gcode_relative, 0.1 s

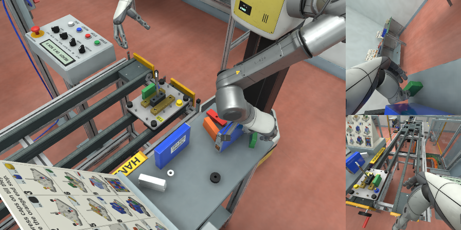R 564 -228 173, -25 46 -85, 96 -1 -29, 104, tips 9 -10 133, 25 112 135, 7 113 135, -11 113 131. L 498 352 68, -33 -23 -91, 58 -82 0, 29, tips 15 -28 134, 25 -73 135, 7 -73 135, -11 -43 71. Base. Camera 1049 573 815, -41 -48 -78, -77 64 0

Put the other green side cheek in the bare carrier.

T2 G91 G1 X0.1 Y0.1 Z-5.1 A0.0 B0.0 C0.0 S28.8
